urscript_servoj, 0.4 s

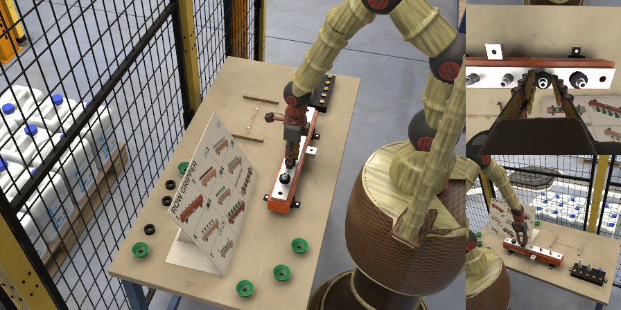R joints -8 2 43 113 1 20 165, 418 58 935, 1 0 -100, -39 92 0, 33. Torso joints 303. Base. Camera -142 1054 2136, 44 -54 -72, -79 -61 -2
servoj([-0.1443, 0.0432, 0.7549, 1.9763, 0.0098, 0.3549, 2.8767])
rq_move(191)
set_torso([0.303])
set_base([0.000, 0.000, 0.0000])

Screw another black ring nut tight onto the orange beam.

servoj([-0.1434, 0.0459, 0.7580, 1.9758, 0.0122, 0.3487, 2.8742])
rq_move(171)
